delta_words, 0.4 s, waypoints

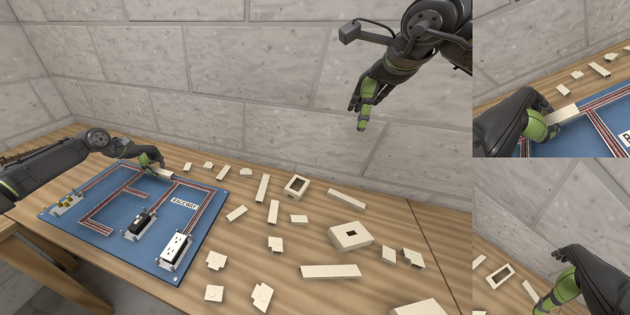R 294 180 413, 0 100 1, 34 0 94, 96, tips 15 -12 123, 21 106 124, 4 106 125, -13 107 122, -28 104 102. L -288 438 510, 30 95 -7, -34 4 -94, 11, tips 14 -28 124, 15 -64 125, 6 -45 63, -10 -43 56, -22 -41 51. Base. Camera 492, 0 60 80, 100 0 0

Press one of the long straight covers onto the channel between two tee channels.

R right 0 L right 1 down 12 tipaway 0 close 11t501489497i502511497m500500500r500500500l501501501 B500500500
